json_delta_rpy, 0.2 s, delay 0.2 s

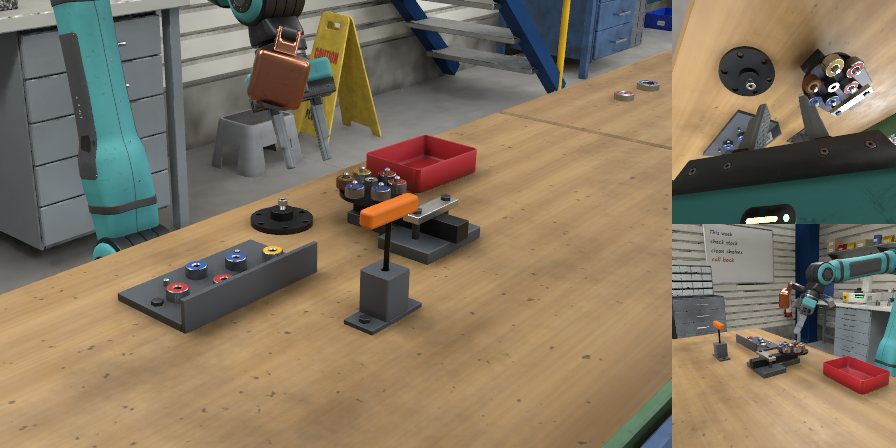R 539 -42 96, 41 -6 -91, 51 84 18, 39. Camera 1378 -882 483, -63 68 -38, 73 69 1

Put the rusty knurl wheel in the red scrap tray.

{"arm": {"position": {"x": 9.9, "y": 9.2, "z": 0.8}, "rotation": {"roll": 2.2, "pitch": 5.8, "yaw": -5.4}, "grip": 0.31}}
